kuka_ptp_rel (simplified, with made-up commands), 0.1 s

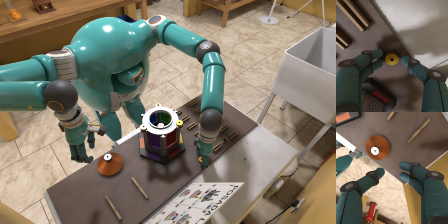R joints 126 96 -87 116 113 -94 92, 413 -315 202, 0 0 -100, 70 -71 0, 27, tips 0 -22 145, 12 22 146, -12 21 146. L joints 115 28 -94 56 -73 78 8, 602 21 31, -1 0 -100, 75 -66 -1, 34, tips 0 26 145, 12 -25 147, -12 -25 147. Torso joints 428. Base. Camera 847 -362 777, -51 44 -74, 65 76 0

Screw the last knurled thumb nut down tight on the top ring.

R: GRIP(27.0)
L: GRIP(33.3)
L: SET_thumb({thumb_x 0.0, thumb_y -1.2, thumb_z 0.1})
L: SET_index({index_x 0.0, index_y 1.8, index_z -0.2})
L: SET_middle({middle_x 0.0, middle_y 2.6, middle_z 0.0})
